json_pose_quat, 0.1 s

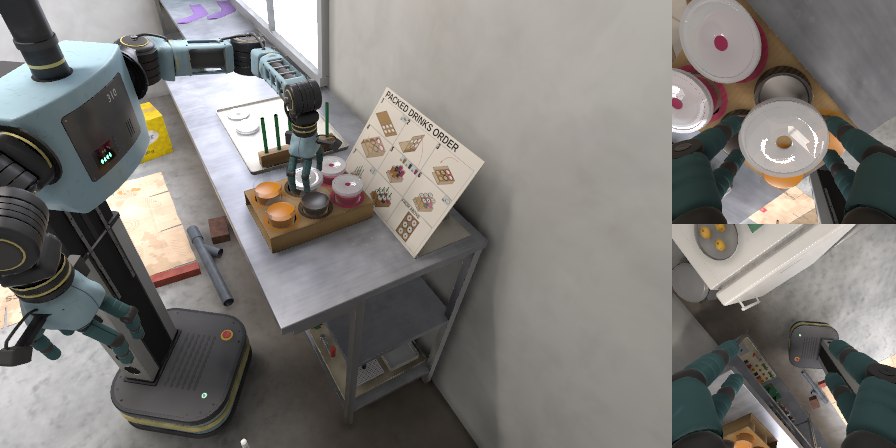R 308 -414 1188, 0 1 -100, -100 -9 0, 84, tips 18 -50 132, 19 50 131, -19 50 131, -19 -50 131. L 486 168 1053, -1 0 -100, -16 -99 0, 77, tips 19 47 131, 19 -47 131, -19 -47 131, -19 48 132. Base. Camera 673 -648 1698, -9 71 -70, 99 14 1
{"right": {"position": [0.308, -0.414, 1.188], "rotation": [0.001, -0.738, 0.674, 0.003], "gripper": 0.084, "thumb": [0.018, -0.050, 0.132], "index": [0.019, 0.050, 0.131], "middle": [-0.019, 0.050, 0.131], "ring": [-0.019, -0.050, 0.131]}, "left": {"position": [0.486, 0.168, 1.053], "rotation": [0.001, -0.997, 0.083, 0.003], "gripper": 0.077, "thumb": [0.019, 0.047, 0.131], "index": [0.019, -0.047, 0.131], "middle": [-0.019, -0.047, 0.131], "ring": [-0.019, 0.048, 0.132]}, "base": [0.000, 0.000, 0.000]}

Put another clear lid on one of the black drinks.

{"right": {"position": [0.308, -0.413, 1.188], "rotation": [0.000, -0.738, 0.674, 0.002], "middle": [-0.019, 0.050, 0.132]}, "left": {"position": [0.487, 0.168, 1.049], "rotation": [-0.001, -0.996, 0.084, 0.000], "gripper": 0.062, "thumb": [0.019, 0.044, 0.131], "index": [0.019, -0.043, 0.132], "middle": [-0.019, -0.042, 0.132], "ring": [-0.019, 0.043, 0.132]}}
